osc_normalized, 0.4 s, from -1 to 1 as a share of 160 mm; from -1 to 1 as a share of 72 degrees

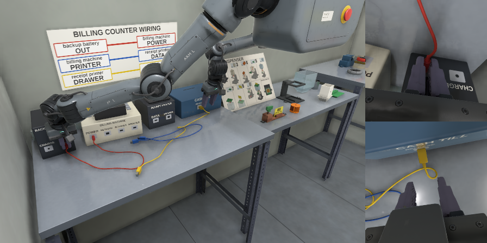R 396 49 90, 30 1 -95, 0 -100 -1, 40. L 446 724 55, 38 0 -93, 1 100 0, 11. Base. Camera -463 738 560, 75 -47 -46, -53 -85 -1

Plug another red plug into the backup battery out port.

[-0.028, -0.003, -0.008, 0.000, 0.003, 0.000, 0.16, 0.047, -0.003, 0.013, -0.002, -0.007, 0.002, 1.00, -0.001, 0.000, 0.001]
